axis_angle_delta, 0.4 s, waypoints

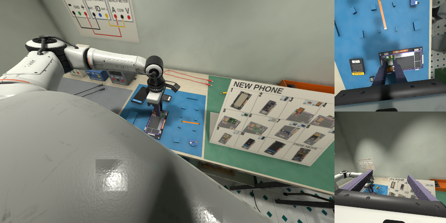R 314 -279 470, 69 72 -7, 67 -67 -31, 128. L 395 281 44, 0 -1 -100, -93 -36 1, 25. Base. Head 35 53. Camera 130 42 524, 49 34 -80, 58 -82 0

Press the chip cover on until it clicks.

right position: 0.0 0.0 0.0
left position: 0.0 0.0 0.0; rotation: 0.99 -0.15 -0.02 0.7; gripper: 0.0
base: 0.0 0.0 0.0
head: -0.1 0.0
